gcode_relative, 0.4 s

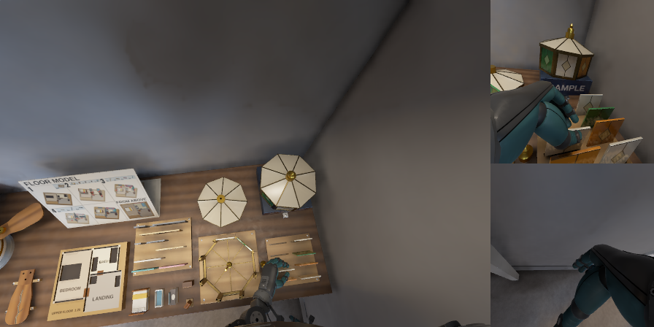R -157 -222 627, 22 31 -93, -50 -78 -38, 96, tips 15 -12 123, 21 106 124, 4 106 125, -13 107 122. L 94 -152 865, 4 -72 -69, -100 -1 -5, 13, tips 15 -32 124, 21 -60 126, 4 -61 125, -13 -62 121. Base. Head -7 69. Camera 216 -7 1741, 36 -4 -93, -12 -99 0

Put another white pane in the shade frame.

T2 G91 G1 X0.8 Y-4.1 Z-12.3 A-0.1 B-0.1 C0.0 S0.9
T2 M100 (thumb) 0.1 -2.1 0.0
T2 M100 (index) 0.0 5.7 0.2
T2 M100 (middle) -0.4 5.2 0.1
T2 M100 (ring) 0.0 4.8 0.1
